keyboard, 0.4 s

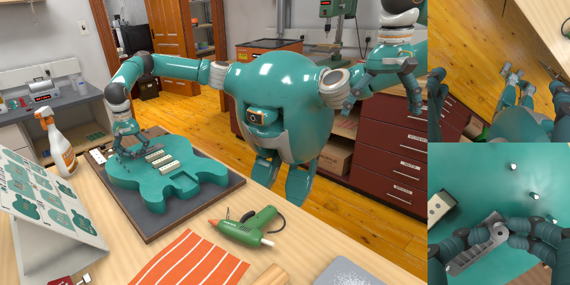R -342 465 815, 0 100 0, -100 0 0, 19, tips 0 -18 129, 12 18 131, -12 17 131. L 360 263 570, 0 100 0, -99 0 13, 126, tips 0 75 145, 12 -74 147, -12 -74 147. Base. Camera 1397, -5 48 88, 99 11 0

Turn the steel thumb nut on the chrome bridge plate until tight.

R> a2 f1 w2 q50 x1
